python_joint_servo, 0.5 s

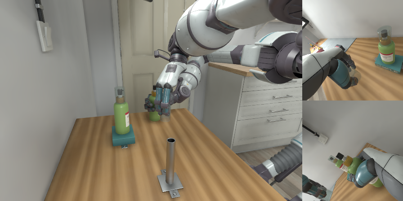R joints 127 76 -122 127 -61 -29 -133, 682 -197 86, 34 94 -5, 94 -34 -4, 1, tips 21 47 150, 29 74 151, 6 64 151. L joints 150 14 -107 108 89 -105 147, 670 -33 143, 1 1 -100, -49 -87 -2, 30, tips 22 -32 153, 33 -82 154, 9 -82 154. Torso joints 285. Camera 818 545 390, -15 -93 -34, -99 16 -1
right.servo_j([2.215, 1.335, -2.128, 2.214, -1.062, -0.512, -2.323])
right.gripper.move(0.001)
right.move_thumb(0.021, 0.047, 0.150)
right.move_index(0.029, 0.074, 0.151)
right.move_middle(0.006, 0.064, 0.151)
left.servo_j([2.622, 0.253, -1.874, 1.878, 1.559, -1.841, 2.570])
left.gripper.move(0.030)
left.move_thumb(0.022, -0.032, 0.153)
left.move_index(0.033, -0.082, 0.154)
left.move_middle(0.009, -0.082, 0.154)
torso.move(0.285)

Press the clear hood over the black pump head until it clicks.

right.servo_j([2.214, 1.335, -2.128, 2.214, -1.064, -0.513, -2.321])
right.gripper.move(0.000)
right.move_thumb(0.022, 0.065, 0.143)
right.move_index(0.029, 0.063, 0.148)
right.move_middle(0.006, 0.060, 0.150)
left.servo_j([2.684, 0.035, -1.774, 1.637, 1.677, -1.927, 2.526])
left.gripper.move(0.015)
left.move_thumb(0.023, -0.049, 0.149)
left.move_index(0.032, -0.074, 0.152)
left.move_middle(0.009, -0.073, 0.151)
torso.move(0.284)
